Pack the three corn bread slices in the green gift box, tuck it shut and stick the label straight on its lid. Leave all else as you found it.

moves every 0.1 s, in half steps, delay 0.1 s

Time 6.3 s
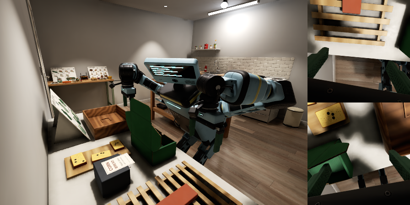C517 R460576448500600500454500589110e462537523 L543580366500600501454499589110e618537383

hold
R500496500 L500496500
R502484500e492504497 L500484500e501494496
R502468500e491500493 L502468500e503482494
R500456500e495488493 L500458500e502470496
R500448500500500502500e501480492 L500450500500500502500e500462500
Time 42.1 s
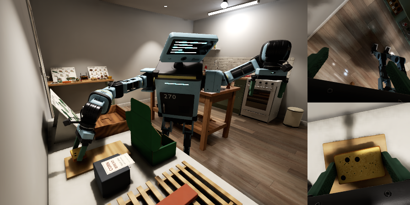C517 R407610390466590474439500579085e434553481 L633549419499600500404499529110e673507484

R512456568500502498509
R516454581500500498497
R518452593
R527454606502500500497e447470586
R538460616
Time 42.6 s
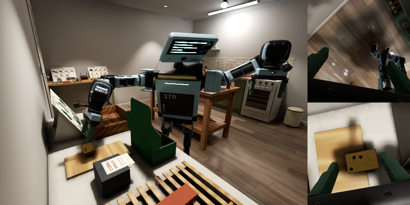C517 R411597411466590473439501579080e416545501 L633549419499600500404499529110e673507484

R547472607502502500497
R531488560
R510498515500500498497
hold
R498502498502500500497
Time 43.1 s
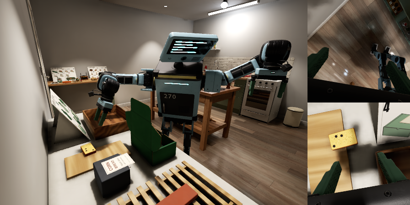C517 R419591431466590474439500579070e408542516 L633549419499600500404499529110e674507484

hold
R500498500500500500497
R500500500
R500502500500500500497
hold
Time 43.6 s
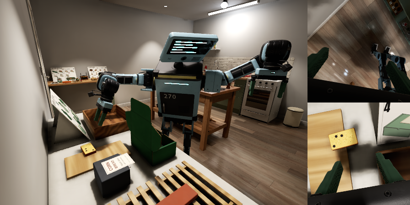C517 R419591431466591474439500579064e408542516 L633549419499600500404499529110e673507484

R500500500500500500497
hold
R500500500500500500497
hold
R500500500500500500497
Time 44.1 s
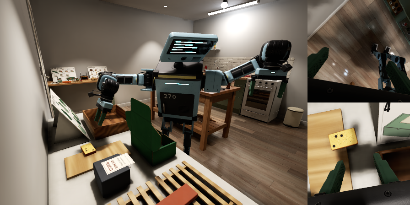C517 R419591431466591474439500579055e408542516 L633549419499600500404499529110e673507484

hold
R500500500500500500497
hold
R500500500500500500497
hold
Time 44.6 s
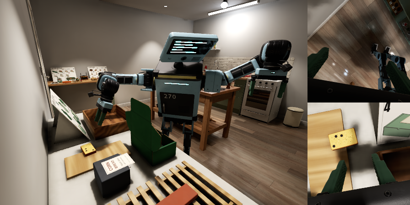C517 R419591431466591474439500579049e408542516 L633549419499600500404499529110e673507484

R500500500500500500497
hold
R500500500500500500497
hold
R500500500500500500497
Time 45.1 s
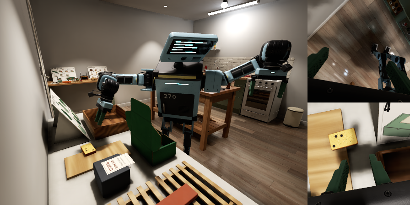C517 R419591431466591474439500579040e408542516 L633549419499600500404499529110e673507484

hold
R500500500500500500497
hold
R500500500500500500497
hold
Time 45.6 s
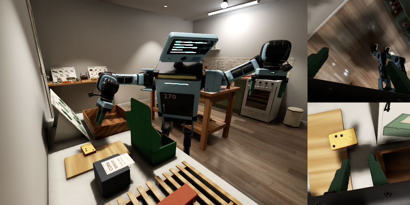C517 R419591431466591474439500579034e408542516 L633549419499600500404499529110e673507484

R500500500500500500497
hold
R500500500500500500497
hold
R500500500500500500497
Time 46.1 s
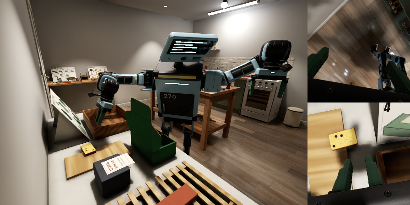C517 R419591431466591474439500579025e408542516 L633549419499600500404499529110e673507484

hold
R500500500500500500497
hold
R500500500500500500497
hold
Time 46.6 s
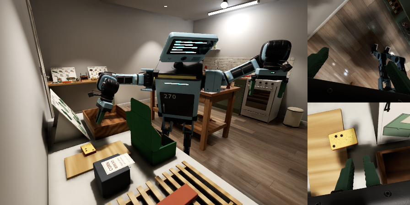C517 R419591431466591474439500579019e408542516 L633549419499600500404499529110e673507484

R500500500500500500497
hold
R500500500500500500497
hold
R500500500500500500497
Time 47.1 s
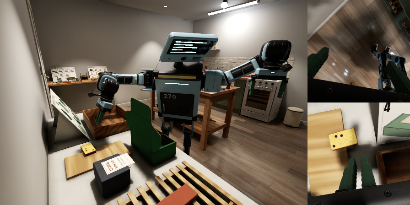C517 R419591431466591474439500579010e408542516 L633549419499600500404499529110e673507484

hold
R498500498500500500540
R489504493500500500540
R478512483500498500540
R473528458500496500540
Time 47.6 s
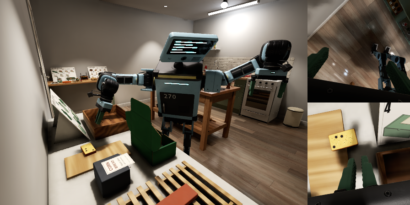C517 R418591430466591474439500580020e408542515 L633549419499600500404499529110e673507484

R476542436500496500540
R488552432500496500540
R502556440500496500540
R509546463500498500529e521514462
R510530483
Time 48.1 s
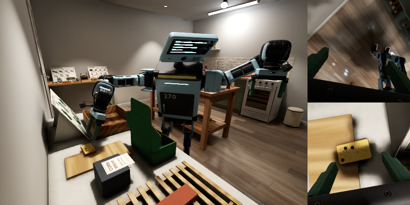C517 R414603415467591474437500577092e413548504 L633549419499600500404499529110e673507484

R507512495
hold
hold
R494512497
R489526493
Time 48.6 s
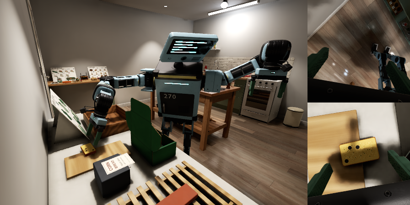C517 R415607413467591473436500577106e415548502 L633549419499600500404499529110e673507484

R483544488
R480554483500500500497
R484548486500500500496
R487530490
R495514495498500500497
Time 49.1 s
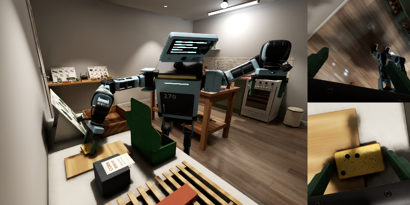C517 R411618410467591474437500577102e417554499 L633549419499600500404499529110e673507484

hold
R500502502500500500497
hold
R500500500500500500497
hold
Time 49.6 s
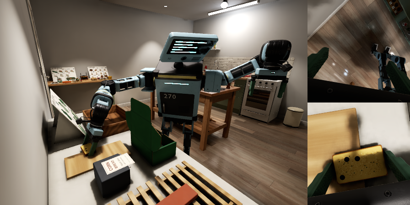C517 R410620409468591473436500577096e417555499 L633549419499600500404499529110e673507484

R498500500502500500497
hold
R500502500500500500497
hold
hold
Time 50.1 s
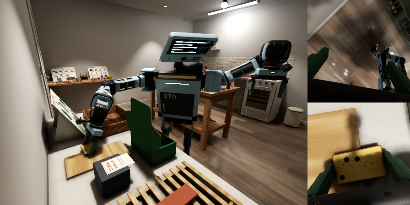C517 R410620409468591473436500577089e417555499 L633549419499600500404499529110e673507484

hold
hold
R500500500500500500497
R500500500500500500496
hold
hold
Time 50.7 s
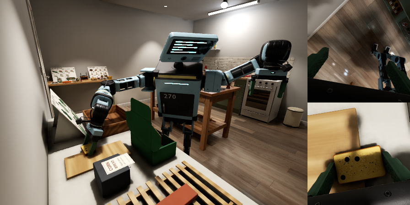C517 R410620410468591473436500577085e417555499 L633549419499600500404499529110e673507484

hold
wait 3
R500486500
R500470500
R502450502e496472501
R507434507e493464505
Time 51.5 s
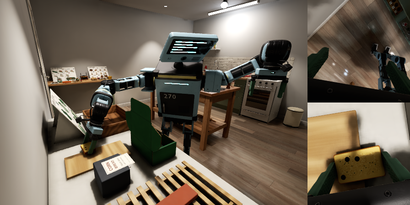C517 R410617410468591473437500577084e417554499 L633549419499600500404499529110e673507484

R515418522e485462520
R525412543500502500500e477462535
R529420574e469462557
R534436599
R550458611500502500500
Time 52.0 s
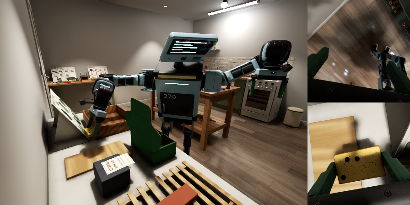C517 R415596419467591473437500578084e412544508 L633549419499600500404499529110e673507484

R569480610
R582492603502502500500
R591496596e493492527
R600500589502502500500e499486506
R609502578
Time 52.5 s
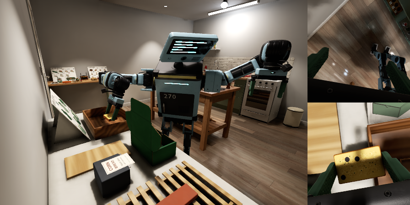C517 R434589448467590473438500578084e405541523 L633549419499600500404499529110e673507484

R619502549500502498500
R625506518
R618508473502502500500e564488373
R608508431502502500500e577490373
R594510407e583500388
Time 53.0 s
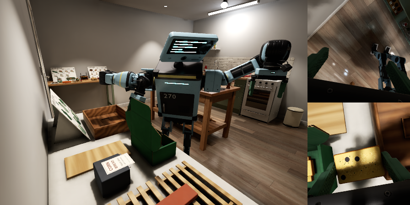C517 R465590457466590474439500579084e414539504 L633549419500600500404500529110e673507484

R584514398500502498500e587504404
R572516390e587508418
R567518387e583510432
R555522398
R541520416498500500500
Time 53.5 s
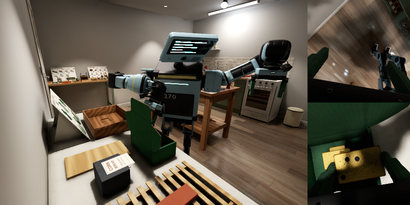C517 R488594429466591476441499580084e439540478 L633549419500600500404500529110e673507484

R528514441
R515508464
R504504482
R501502494
hold
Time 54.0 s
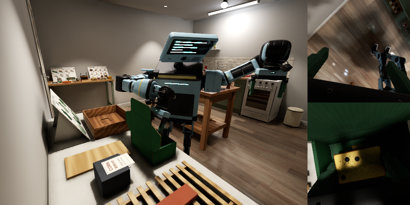C517 R495597415466591475441500581084e450542471 L633549419499600500404500529110e673507484

hold
R496510499
R494524499500502500500
R490544499
R486556498500504500500e496524501
